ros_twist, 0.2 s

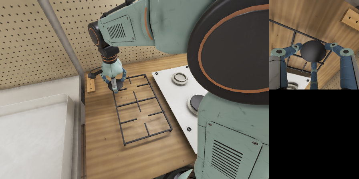R 433 175 931, 1 0 -100, 99 -13 1, 68, tips 0 -45 146, 36 20 146, -36 20 146. Base. Head -17 53. Camera 64 188 1350, 58 -18 -79, -30 -96 0

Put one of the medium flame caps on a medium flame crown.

twist: {linear: {x: -0.091, y: -0.017, z: 0.007}, angular: {x: 0.02, y: -0.01, z: -0.03}}
gripper: {position: 0.054}
thumb: {thumb_x: 0.000, thumb_y: 0.000, thumb_z: 0.000}
index: {index_x: 0.000, index_y: 0.000, index_z: 0.000}
middle: {middle_x: 0.000, middle_y: 0.000, middle_z: 0.000}
cmd_vel: {linear: {x: 0.000, y: 0.000}, angular: {z: 0.00}}
head: {pan: 0.00, tilt: 0.00}
